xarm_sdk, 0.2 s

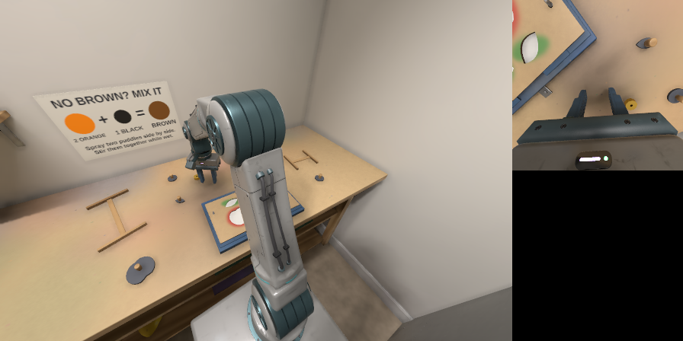R 529 8 51, 1 1 -100, 59 81 1, 40. Base. Head -31 40. Camera -4 106 533, 65 -40 -65, -52 -85 0
arm.set_servo_cartesian([529.1, 7.8, 50.6, 179.4, 0.2, 144.1])
arm.set_gripper_position(313)
base.move(0.0, 0.0, 0.0)
head.move(-31.4, 40.5)

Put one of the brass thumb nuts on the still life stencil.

arm.set_servo_cartesian([582.4, 26.8, 45.9, 179.5, 0.2, 137.4])
